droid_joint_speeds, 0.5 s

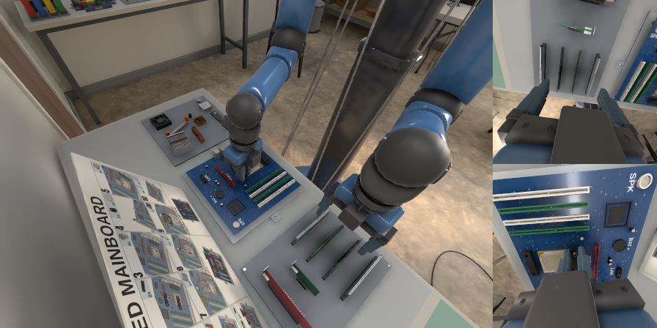R joints -29 8 87 0 -95 -68, 438 -20 38, 0 0 -100, 99 11 0, 15. L joints 8 -3 116 0 -113 -8, 399 262 126, 0 0 -100, 0 -100 0, 94. Torso joints 786. Base. Camera 675 271 556, -40 -47 -78, -78 62 3

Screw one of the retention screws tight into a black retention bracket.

[0.00, 0.00, 0.00, 0.00, 0.01, -2.08, 0.85, 0.00, 0.00, 0.00, 0.00, 0.00, 0.00, 0.00, 0.000, 0.000, 0.000, 0.000]
